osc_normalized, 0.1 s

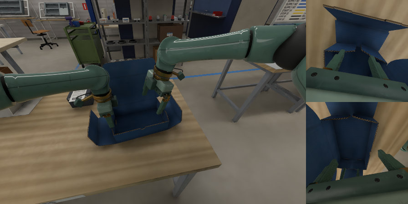R 522 -77 1016, 1 29 -96, -92 -37 -12, 110. L 529 109 935, -3 0 -100, 99 10 -3, 66. Base. Head -11 42. Camera 161 -16 1346, 73 -13 -67, -18 -98 0

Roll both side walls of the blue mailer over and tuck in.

[0.024, -0.075, 0.002, 0.024, -0.084, 0.203, -0.99, 0.000, 0.000, 0.000, 0.000, 0.000, 0.000, -0.19, 0.000, 0.000, 0.000, 0.000, 0.000]
